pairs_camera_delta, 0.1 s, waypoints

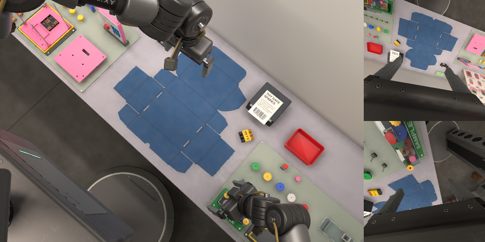R 135 242 1042, -42 1 91, -73 59 -34, 110. L 13 -158 824, 1 26 97, -79 -59 17, 110. Base. Camera 1222, -1 -26 -97

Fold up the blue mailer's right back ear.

R: position x=-50 y=-61 z=+28 rotation rx=+8.5 ry=-1.0 rz=-33.3 | L: position x=+0 y=+0 z=+0 rotation rx=-0.1 ry=+0.0 rz=+0.0 | base forward=+0 left=+0 turn_left=+0.0
